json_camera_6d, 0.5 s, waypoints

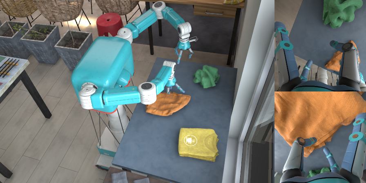R 217 -8 1721, 11 66 74, 32 -73 60, 30, tips 0 -21 123, 97 0 108, 0 22 123, -93 0 112. L 315 -246 1751, 12 67 74, 87 29 -41, 70, tips 0 42 123, 96 0 109, 0 -42 123, -96 0 109. Base. Camera 1369, -12 -66 -74
{"right": {"position": [0.217, -0.008, 1.721], "rotation": [-0.941, -0.168, 0.292, 0.318, -0.733, 0.602], "gripper": 0.030, "thumb": [0.000, -0.021, 0.123], "index": [0.097, 0.000, 0.108], "middle": [0.000, 0.022, 0.123], "ring": [-0.093, 0.000, 0.112]}, "left": {"position": [0.315, -0.246, 1.751], "rotation": [0.486, -0.685, 0.543, 0.866, 0.293, -0.406], "gripper": 0.070, "thumb": [0.000, 0.042, 0.123], "index": [0.096, 0.000, 0.109], "middle": [0.000, -0.042, 0.123], "ring": [-0.096, 0.000, 0.109]}, "base": [0.000, 0.000, 0.000]}

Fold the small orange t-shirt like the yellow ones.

{"right": {"position": [0.199, 0.009, 1.739], "rotation": [-0.942, -0.163, 0.293, 0.315, -0.729, 0.608], "gripper": 0.030, "thumb": [0.000, -0.022, 0.123], "index": [0.097, 0.000, 0.108], "middle": [0.000, 0.022, 0.123], "ring": [-0.097, 0.000, 0.108]}, "left": {"position": [0.315, -0.245, 1.752], "rotation": [0.487, -0.684, 0.543, 0.866, 0.296, -0.403], "gripper": 0.070, "thumb": [0.000, 0.042, 0.123], "index": [0.095, 0.000, 0.109], "middle": [0.000, -0.042, 0.123], "ring": [-0.095, 0.000, 0.109]}, "base": [0.000, 0.000, 0.000]}
